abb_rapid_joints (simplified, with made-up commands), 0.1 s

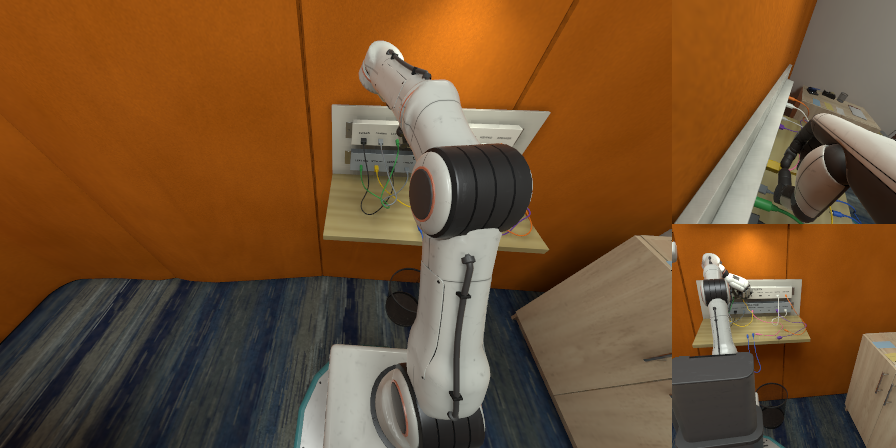R joints -10 23 69 -75 105 81, 709 -52 1039, 27 -7 -96, -12 -99 3, 0, tips 23 56 154, 26 76 156, 9 63 94, -14 60 83, -30 58 75. Torso joints 353. Base. Camera 19 162 1418, 67 4 -74, 7 -100 0
MoveAbsJ [-9.7,22.7,69.3,-74.7,104.9,80.9], v10, fine, tool0;
g_MoveTo 0.0;
Set_thumb [22.8,56.0,154.2];
Set_index [26.3,75.7,156.3];
Set_middle [9.4,63.1,93.5];
Set_ring [-14.2,59.8,83.3];
Set_little [-30.4,58.2,75.4];
Set_torso [353.4];
Set_base [0.0,0.0,0.0];

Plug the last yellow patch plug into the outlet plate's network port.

MoveAbsJ [-9.7,24.4,67.1,-75.1,105.2,80.1], v100, fine, tool0;
g_MoveTo 0.2;
Set_thumb [26.0,69.8,147.3];
Set_index [28.4,62.5,149.3];
Set_middle [9.3,63.2,93.2];
Set_ring [-14.4,60.1,82.9];
Set_little [-29.6,58.4,75.0];
